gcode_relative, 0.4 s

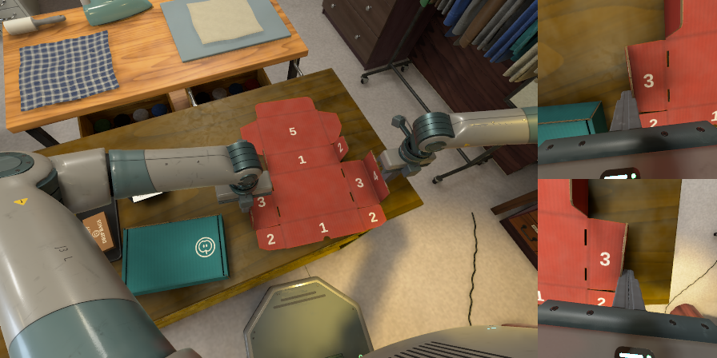R 468 -239 43, 0 -1 -100, -1 -100 1, 0. L 467 186 43, -1 0 -100, 0 -100 0, 0. Base. Camera 214 212 781, 40 -14 -91, -21 -98 5

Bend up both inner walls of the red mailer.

T1 G91 G1 X22.5 Y-18.5 Z-2.6 A0.0 B0.0 C0.0 S5.0
T2 G91 G1 X22.6 Y13.7 Z-2.3 A0.0 B0.0 C0.0 S0.1
